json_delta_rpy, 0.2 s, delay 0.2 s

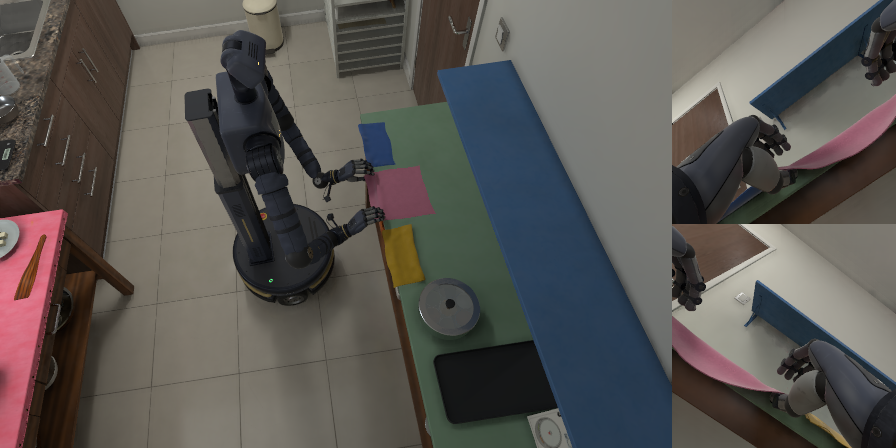R 454 -253 798, 96 9 -26, 26 9 96, 27, tips 15 25 125, 21 67 125, 4 67 126, -13 67 122, -27 73 110. L 462 -50 797, 95 -16 -26, -25 11 -96, 27, tips 15 -25 124, 21 -67 125, 4 -67 125, -13 -68 121, -28 -69 109. Base. Camera 192 -1178 2378, 5 50 -86, 98 -19 -6

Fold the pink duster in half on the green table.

{"right": {"position": {"x": -0.8, "y": 0.5, "z": -1.5}, "grip": 0.15, "thumb": {"thumb_x": 0.1, "thumb_y": -2.5, "thumb_z": 1.8}, "index": {"index_x": 0.8, "index_y": -1.7, "index_z": 0.8}, "middle": {"middle_x": 0.0, "middle_y": -1.5, "middle_z": 0.7}, "ring": {"ring_x": 0.0, "ring_y": -3.5, "ring_z": -0.9}, "little": {"little_x": -0.2, "little_y": -1.5, "little_z": -0.9}}, "left": {"position": {"x": -0.4, "y": 1.1, "z": -1.7}, "grip": 0.13, "thumb": {"thumb_x": -0.9, "thumb_y": -3.3, "thumb_z": 0.0}, "index": {"index_x": 0.0, "index_y": 4.1, "index_z": 0.0}, "middle": {"middle_x": 0.0, "middle_y": 4.6, "middle_z": 0.0}, "ring": {"ring_x": 0.0, "ring_y": 2.5, "ring_z": 0.0}, "little": {"little_x": -0.1, "little_y": 4.2, "little_z": 0.0}}}
